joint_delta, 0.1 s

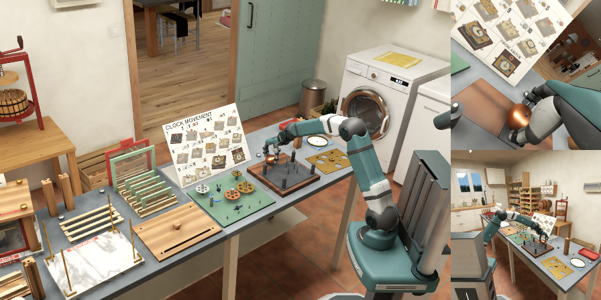R joints 59 32 90 20 0, 403 -548 58, 0 0 -100, 51 -86 1, 56, tips 15 9 124, 21 80 126, 4 80 125. Torso joints 471. Base. Camera 703 1196 1186, -4 -85 -53, -100 2 3

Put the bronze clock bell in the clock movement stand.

R500500500500500515t500494500i500509500m500508500 B500500500
